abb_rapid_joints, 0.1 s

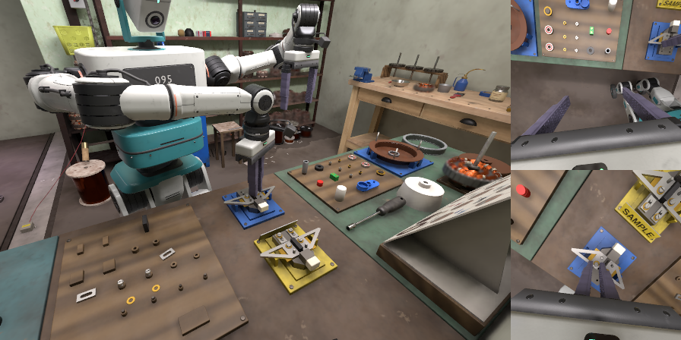R joints 96 -6 -97 75 -83 84 -118, 431 100 43, 1 0 -100, 31 -95 0, 16. L joints 146 82 -113 116 -69 115 -143, 316 401 219, 0 0 -100, 0 -100 0, 128. Torso joints 334. Base. Camera 832 -282 444, -62 59 -52, 68 74 2
T_ROB_R: MoveAbsJ [95.7,-5.5,-96.5,74.7,-82.9,84.5,-118.3], vmax, fine, tool0;
T_ROB_R: g_MoveTo 15.9;
T_ROB_L: MoveAbsJ [145.6,82.5,-113.2,115.8,-68.7,115.4,-143.2], vmax, fine, tool0;
T_ROB_L: g_MoveTo 128.0;
Set_torso [333.7];
Set_base [0.0,0.0,0.0];

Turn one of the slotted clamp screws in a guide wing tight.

T_ROB_R: MoveAbsJ [95.0,-5.5,-95.7,74.1,-83.6,85.6,-144.2], vmax, fine, tool0;
T_ROB_R: g_MoveTo 8.8;
Set_base [-0.1,0.0,0.0];
